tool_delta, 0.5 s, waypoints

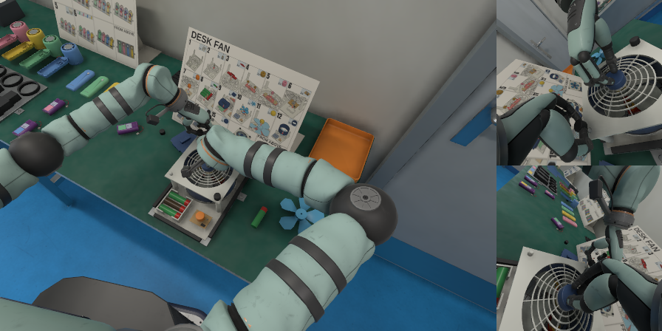R -82 623 418, 0 100 0, -36 0 93, 11, tips 13 28 105, 17 52 105, 3 51 105. L -108 633 517, 0 100 0, -100 0 2, 6, tips 15 -25 91, 15 -50 92, 5 -38 52. Base. Camera 738, 4 84 55, 100 -4 0

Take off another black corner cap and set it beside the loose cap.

R499500507500500500503t500496500i500499500m500499500 L486517493500501491494t500491495i502512493m500500500 B500500500
